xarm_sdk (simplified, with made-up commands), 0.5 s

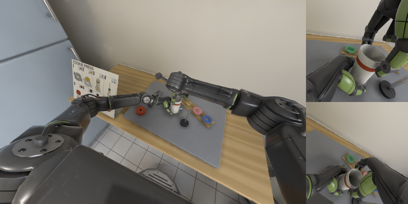R 529 59 141, 0 1 -100, 95 -30 0, 67, tips 14 5 124, 24 87 125, 7 87 125, -10 41 59, -22 40 53. L 528 63 37, -13 -77 -62, -99 11 6, 67, tips 16 -5 124, 24 -85 125, 8 -91 125, -10 -42 56, -22 -42 51. Base. Camera 95 33 590, 60 25 -76, 39 -92 0
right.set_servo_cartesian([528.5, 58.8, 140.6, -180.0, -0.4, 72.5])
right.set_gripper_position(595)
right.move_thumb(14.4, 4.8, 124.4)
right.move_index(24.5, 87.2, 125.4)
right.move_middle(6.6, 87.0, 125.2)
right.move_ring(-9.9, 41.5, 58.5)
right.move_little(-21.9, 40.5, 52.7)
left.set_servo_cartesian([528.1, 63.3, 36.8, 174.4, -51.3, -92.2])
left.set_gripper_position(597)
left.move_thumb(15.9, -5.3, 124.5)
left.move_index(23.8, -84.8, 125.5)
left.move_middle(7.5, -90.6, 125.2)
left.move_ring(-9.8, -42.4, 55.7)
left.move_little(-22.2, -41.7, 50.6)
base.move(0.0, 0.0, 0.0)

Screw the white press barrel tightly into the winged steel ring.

right.set_servo_cartesian([528.1, 58.8, 140.6, -180.1, -0.5, 125.9])
right.set_gripper_position(600)
right.move_thumb(15.4, 5.8, 124.4)
right.move_index(23.4, 88.3, 125.4)
right.move_middle(6.6, 88.5, 125.2)
right.move_ring(-9.9, 40.7, 64.3)
right.move_little(-21.0, 39.7, 57.8)
left.set_servo_cartesian([528.3, 63.0, 36.5, 173.8, -51.2, -91.7])
left.set_gripper_position(464)
left.move_thumb(18.7, -40.3, 119.5)
left.move_index(22.7, -66.5, 123.4)
left.move_middle(6.7, -71.9, 122.8)
left.move_ring(-9.9, -42.6, 55.6)
left.move_little(-21.7, -41.8, 50.9)
base.move(0.0, -0.1, 0.0)
